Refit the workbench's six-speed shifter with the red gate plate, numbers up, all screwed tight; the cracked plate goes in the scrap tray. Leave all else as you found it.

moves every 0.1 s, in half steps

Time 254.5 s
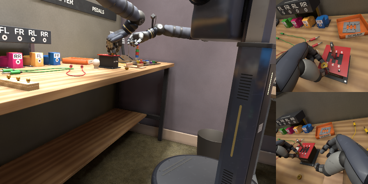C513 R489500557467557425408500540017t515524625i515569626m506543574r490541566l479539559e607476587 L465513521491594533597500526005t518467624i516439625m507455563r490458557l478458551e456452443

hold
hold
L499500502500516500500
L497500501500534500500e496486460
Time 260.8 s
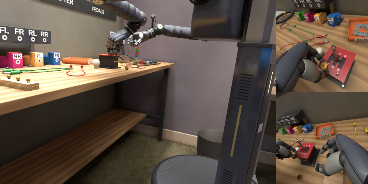C513 R489500557467558425408500540017t515524625i515569626m506543574r490541566l479539559e607476587 L465513522483594530588500548009t515470624i515436626m507456574r490460566l478461560e458455452

Lt500496500i500505500
Lt500496499i500506499
L500500500t502481493i503519492m500500498r500499498l501499498
Lt503468485i506531484m500500497r500500497
Lt504464482i507535481l501499497
Lt503470487i505529487m500500497r500500497
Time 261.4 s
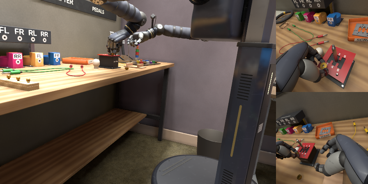C513 R489500557467557425408500540017t515524625i515569626m506543574r490541566l479539559e607476587 L465514522483594530588500548004t516467623i516439625m507456571r490460563l479460557e458455452

Lt502474489i504526488m500500497r500500497l501500498
R501498498 Lt503471487i505529486m500500497l500500498
L500498496500502500500t504468485i505532483m500500497r500500497l500500498
L500498496500514500500t504466483i505534481m500500497l500500498
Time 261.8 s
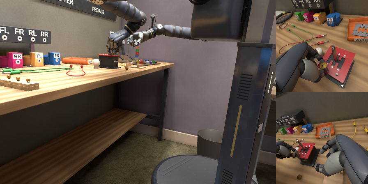C513 R489500557467557425408500540017t515524625i515569626m506543574r490541566l479539559e607476587 L465514522484594530589500546004t516467624i516439625m507456567r490460560l479460555e458455451

L500498496500530500500i507533482m500500497r500499497l500499498
L498498495500538500500m500500497r500499497l500499498e490480458
L498498495500540500500
L498498495500540500500t500466483m500499498r500499498l500499498
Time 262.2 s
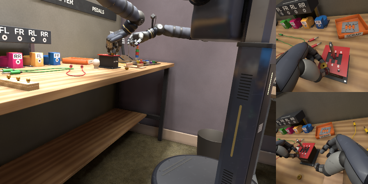C513 R489500557467557425408500540017t515524625i515569626m506543574r490541566l479539559e607477587 L465514522492594533597500524004t520467624i516440624m507456564r490459557l478459553e456452443

L497498497500538500500
L498498499500524500500
Lt499465483i507532483r499498499
hold
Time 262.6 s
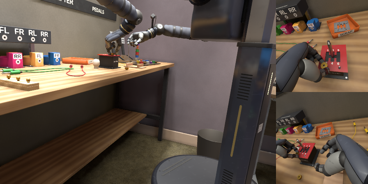C513 R489500557467558425408500540017t515524625i515569626m506543574r490541566l479539559e607476587 L465514521498594533600500506005t520467624i516440624m507455563r490458556l478458551e456451437

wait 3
L500496500t498465483
hold
hold
L500496500503514499500t497465483
L498496499503526499500
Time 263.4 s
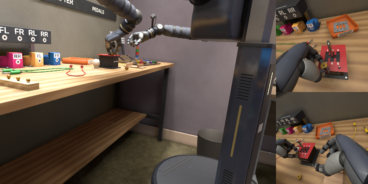C513 R489500557467558425408500540017t515524625i515569626m506543574r490541566l479539559e607477587 L465514521498594534600500505005t519467624i516440624m507455563r489457556l478458551e456451435

L498496499500528500500
L500496500500526500500
L500496500500518500500
Lt495466482i507533482e500490494
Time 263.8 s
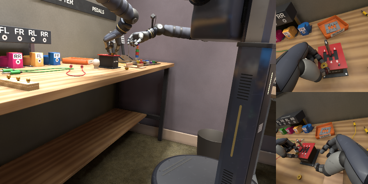C513 R489500557467558425408500540017t515524625i515569626m506543574r490541566l479539559e607477587 L465514521505594533599500486004t520467624i516440624m507455563r489457556l478458551e456450429

hold
R502500501
hold
hold
Lt493466483
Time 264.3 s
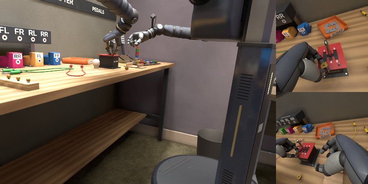C513 R489500557467558425408500540017t515524625i515569626m506543574r490541566l479539559e607476587 L465514521505594533599500484004t520467624i516440624m507455563r489457556l478458551e456449429

hold
hold
L503496499t495482493i503518493
Lt501500500i500501500
Lt501502500i500499500
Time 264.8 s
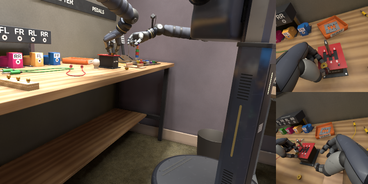C513 R489500557467558425408500540017t515524625i515569626m506543574r490541566l479539559e607476587 L465513521505594533599500485005t520467624i516439624m507455563r489457556l478458551e456449429

Lt500503500i500498500
Lt499503500i500497500
hold
Lt500502500
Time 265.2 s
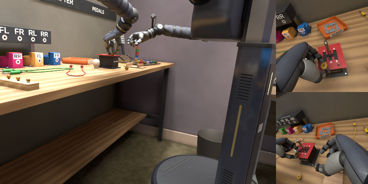C513 R489500557467558425408500540017t515524625i515569626m506543574r490541566l479539559e607476587 L465513521505594534599500484011t520471624i515435625m507455563r489457556l478458551e456449429

hold
L500500500500496500500t498503500m500501504r500502504l501502502
L500500500500488500500t497502500i500499500m500500506l501502503
L502500501500480500500t496502500i500498500m499500506r500502507l501502506
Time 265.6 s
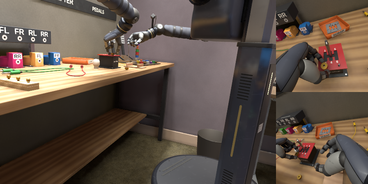C513 R489500557467558425408500540017t515524625i515569626m506543574r490541566l479539559e607476587 L465513521504594534599500488013t519473624i515435625m507456566r490459558l478460553e456449430

L503500499500478500500m499500503r500500504
L500498500500484500500m500500502r500500504
L500498500m500500502l500500502
L500500500500498500500t499500500m500500502r500500502l500500502
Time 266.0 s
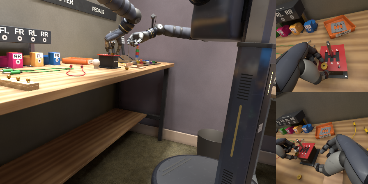C513 R489500557467558425408500540017t515524625i515569626m506543574r490541566l479539559e607476587 L465513521500594534600500499015t516474624i515433625m506456570r490459564l478461558e456450434

Lm500500502r500500502
L500500500m500500502
Lm500500502r500501501l501500501
Lm500500502
L500502500
L500504500
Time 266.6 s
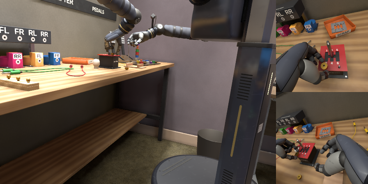C513 R489500557467558425408500540017t515524625i515569626m506543574r490541566l479539559e607476587 L465513521500594534600500500015t515474624i515433625m506456573r490460566l479461560e456450434

Lm500501501
L500500500
hold
Lt500497500i500503500
hold
Lt500497500i500503500
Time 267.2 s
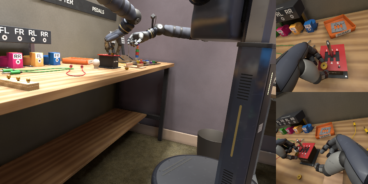C513 R489500557467558425408500540017t515524625i515569626m506543574r490541566l479539559e607476587 L465513521500594534600500500011t515472624i516434625m507457574r490460566l479461560e456450434

Lt500497500i500503500
Li500503500
Lt500497500i500504500
Lt500497500i500504500
Lt500501500i499500500
Lt501485495i502515494m500500499r500500499l500500499
Lt503470487i506530486m500500497r500500497l500500497
Lt505460479i508539477
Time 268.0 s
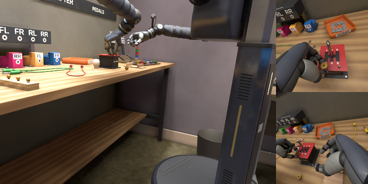C513 R489500557467558425408500540017t515524625i515569626m506543574r490541566l479539559e607476587 L465513521500594534600500500005t516468623i516439625m507457573r490460565l479461559e456450434

Li508537478m500500497r500500497
Lt505461479i508537478m500500497r500500497l501499497
Lm500500497
L500498500500502500500i508538478m500500497r500500497
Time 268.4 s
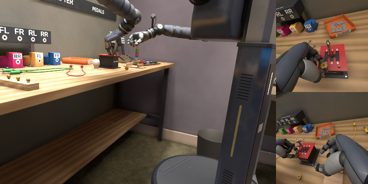C513 R489500557467558425408500540017t515524625i515569626m506543574r490541566l479539559e607476587 L465513521500594534600500500004t516467623i516440625m507457569r490460561l479460555e456450434

L498498499500514500500m500500497r500499497l500500498
L498498499500526500500
L498498499500532500500m500500497r500499497l500499498
L498498499500530500500e501488464
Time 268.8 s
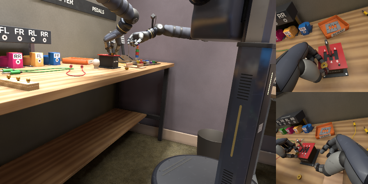C513 R489500557467558425408500540017t515524625i515569626m506543574r490541566l479539559e607476587 L465514521504594533599500487004t518467623i516440625m507457567r490459558l479460553e456450429

L498498499502518501500
Lt500461480m500499498r500499499l500499499
L502498501501502498500
hold
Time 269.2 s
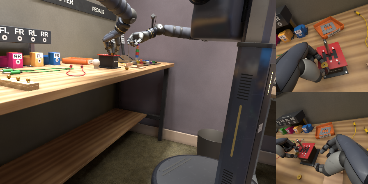C513 R489500557467558425408500540017t515524625i515569626m506543574r490541566l479539559e607476587 L465514521508594533597501476004t520467623i516440625m507456564r490458557l478459552e456449426

hold
L499498502500518500500
L499498502500532500500t498462479i508538477m500499499r500499499
L499498502500522500500
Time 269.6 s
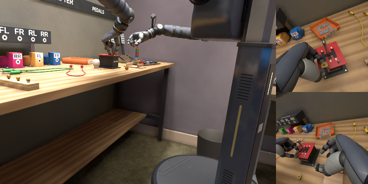C513 R489500557467558425408500540017t515524625i515569626m506543574r490541566l479539559e607476587 L465514521512594532594500465004t520467624i516439625m507455563r490458556l478458551e457448422

L500498500500508500500
hold
hold
L499498502501518498500
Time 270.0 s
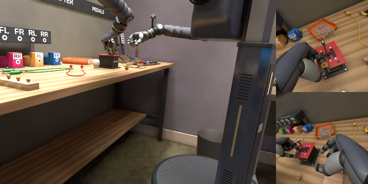C513 R489500557467558425408500540017t515524625i515569626m506543574r490541566l479539559e607476587 L465514521512594531593500462005t521467624i516440624m507454562r490457556l478458551e457448422

L499498502501532498500
L499498502500524500500t496461479
hold
L502498501
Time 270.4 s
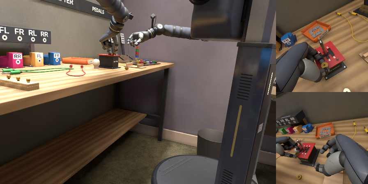C513 R489500557467558425408500540017t515524625i515569626m506543574r490541566l479539559e607476587 L464514521517594529586500449005t521467624i516440624m507454562r490457556l478458551e457448418

hold
Lt496470487i506531485
Lt497489497i502511497
Lt500501500i500499500
Lt500502500i500498500
Lt500503500i500497500
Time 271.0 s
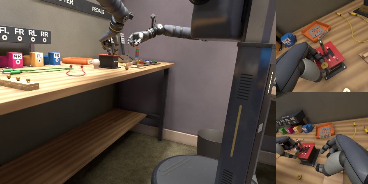C513 R489500557467558425408500540017t515524625i515569626m506543574r490541566l479539559e607476587 L464513521517594529586500448008t521469624i515437625m507455562r490457556l478458551e458448418

Lt499504500i500497500
Li500497500
hold
L499500497500498500500t498502500i500499500m500501504r500501504l501502502
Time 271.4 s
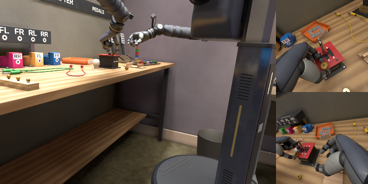C513 R489500557467558425408500540017t515524625i515569626m506543574r490541566l479539559e608476587 L465513521517594529585500448014t521473624i515434625m507455562r490457556l478458551e457448418

L501500498500484500500t496501500m500501506l500501503
L503500499500468500500t496501500r500502507l501502506e496502528
R500500500 L504500501500462500500t497500500i500499500m499499504
L504500501500462500500t498500500m499499504r500500504l500500503
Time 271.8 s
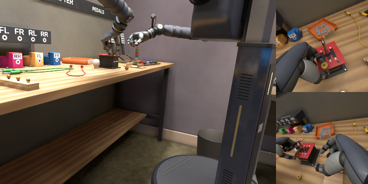C513 R489500557467558425408500540017t515524625i515569626m506543574r490541566l479539559e607476587 L465513521511594532594500466014t517474624i515433625m507455568r490459562l479460557e457448423

L504500500500462500500m500500502r500500502l500500502
L503500499500462500500t499500500m500500502r500500502l500500502
L502500501500462500500m500500502e498502549
L504500501498460499500r500500502
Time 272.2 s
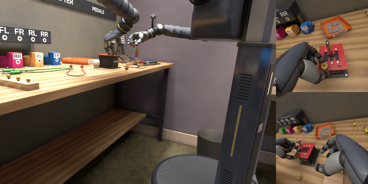C513 R489500557467558425408500540017t515524625i515569626m506543574r490541566l479539559e607476587 L465513521503594535600500491015t516474624i515432625m506455571r490459565l479461559e456450432

L504500501498462499500
L502500501499462502500m500501501
L502500501499462502500r500501500
L504500501500464500500m500501501
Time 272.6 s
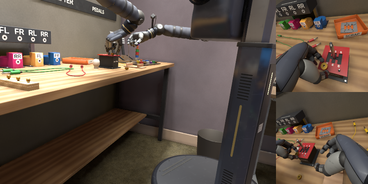C513 R489500557467558425408500540017t515524625i515569626m506543574r490541566l479539559e607476587 L465513521491594533597500525015t515474624i515432625m506456573r490459566l479460559e456452443

L502500501500478500500m500500501
L500500500m500500501
Lm500500501
hold
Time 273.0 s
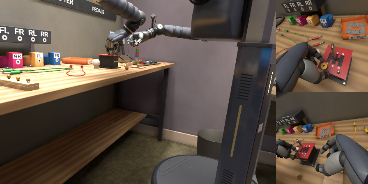C513 R489500557467558425408500540017t515524625i515569626m506543574r490541566l479539559e607476587 L465513521488594532594500534015t515474624i515432625m506456574r490460566l479460559e457454446

Lt500496500i500503500
Li500504500
Lt500496500
Lt500496500i500504500
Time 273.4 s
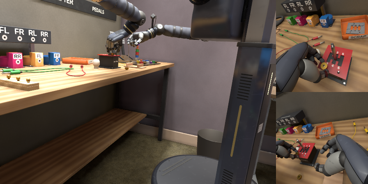C513 R489500557467558425408500540017t515524625i515569626m506543574r490541566l479539559e607476587 L465513521488594532594500534010t516471624i515435625m506456574r490460566l479460559e457454446

Li500504500
Lt499501500i500504500
Lt500492498i501507498
Lt502475491i504522491m500500497r500499498l500500498
Lt505461481i507535481r500500497
Lt506458478i508537478m500500497l501500497
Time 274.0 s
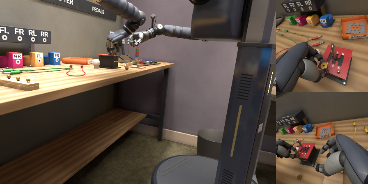C513 R489500557467558425408500540017t515524625i515569626m506543574r490541566l479539559e607476587 L465513522488594532594500534005t516468624i516439625m506456572r490460564l478460557e457454446

Li507538478m500500497r500500497
Lm500500497r500500497l501499498
L500498494m500500497l500500498
Li508538478m500500497r500500497l500500498
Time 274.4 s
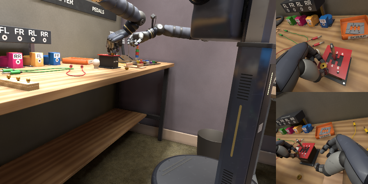C513 R489500557467557425408500540017t515524625i515569626m506543574r490541566l479539559e607476587 L465513522488594532594500534004t516467624i516439625m507456569r491460561l479460555e457454446

L500498496500502500500e499490497
L500498494500512500500m500500497r500500497l500499498
L498498493498524499500
L498498493498530499500m500500497r499499498l500499498
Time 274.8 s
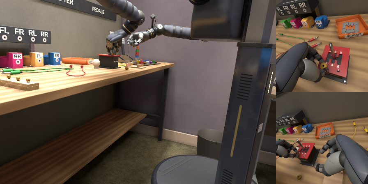C513 R489500557467557425408500540017t515524625i515569626m506543574r490541566l479539559e607476587 L465514522493594533598500522004t518467624i516440625m507456565r491460558l479459553e456452443

L498498493500532500500
L498498495500532500500
L498498495500530500500t500460478m500499499r500499499l500499499
L500498496500520500500
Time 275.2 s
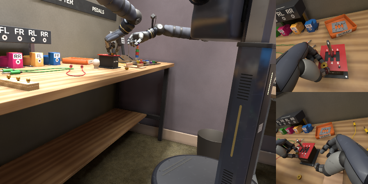C513 R489500557467558425408500540017t515524625i515569626m506543574r490541566l479539559e607476587 L465514521500594534600500499004t520467624i516439625m507456563r490459557l478458551e456451435

L499498497
Lt500460478i508538477r500498499
hold
L498498499501502498500
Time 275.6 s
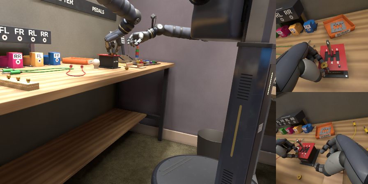C513 R489500557467557425408500540017t515524625i515569626m506543574r490541566l479539559e607476587 L465514521501594534600500498005t519467624i516439624m507455563r490457556l478458551e456451434

L498498499501516498500e499490476
L498498499500528500500
L498498499502522501500
Lt498460478
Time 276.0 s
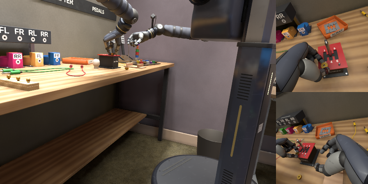C513 R489500557467558425408500540017t515524625i515569626m506543574r490541566l479539559e607476587 L465514521505594534599500484004t521467624i516440624m507455563r490457556l478458551e456450429

L500498500500502500500
hold
L500498500500504500500
L500498500500518500500
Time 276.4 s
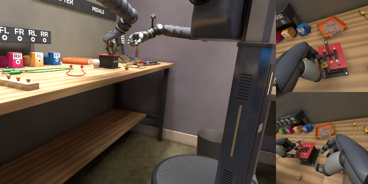C513 R489500557467558425408500540017t515524625i515569626m506543574r490541566l479539559e607476587 L465514521506594533598500481004t521467624i516440624m507455563r490457556l478458551e456449428

L500498500500528500500
L500498500501522498500t496460478
hold
hold
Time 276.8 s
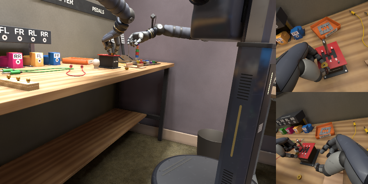C513 R489500557467558425408500540017t515524625i515569626m506543574r490541566l479539559e607476587 L465514521511594532595500469004t522467624i516440624m507455563r490457556l478458551e457449424

hold
Lt494460478
L500498500501508503500
L500498500503522508500
L501498498503524508500t493460478i508538477
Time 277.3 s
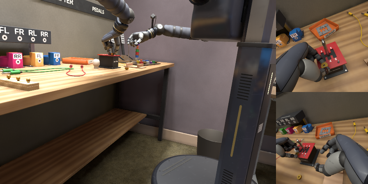C513 R489500557467558425408500540017t515524625i515569626m506543574r490541566l479539559e607476587 L465514521510594532593503463004t522467624i516440624m507455563r490457556l478458551e457449422

hold
hold
L502498501t491461478
L501498498
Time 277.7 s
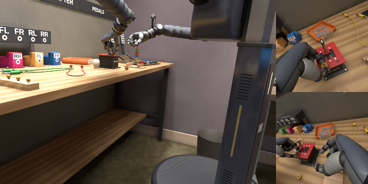C513 R489500557467558425408500540017t515524625i515569626m506543574r490541566l479539559e607476587 L465514521510594532591505459004t522466624i516440624m507455563r490457556l478458551e457449421

L501498498
hold
Lt490461478
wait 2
L500496500500516500500e501488485
L500496500500528500500i507539476
